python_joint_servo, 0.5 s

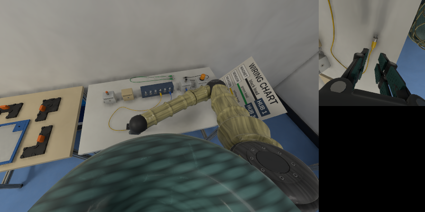R joints 61 29 82 136 -145 -86 30, 439 79 78, 33 24 -91, -93 24 -27, 28. Torso joints 822. Base. Head -14 57. Camera 118 -17 797, 53 -13 -84, -24 -97 0
arm.servo_j([1.070, 0.507, 1.439, 2.379, -2.536, -1.503, 0.516])
arm.gripper.move(0.028)
torso.move(0.822)
base.move(0.000, 0.000, 0.000)
head.move(-0.240, 0.993)

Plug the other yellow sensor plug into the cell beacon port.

arm.servo_j([1.098, 0.425, 1.488, 2.144, -2.101, -1.564, 0.357])
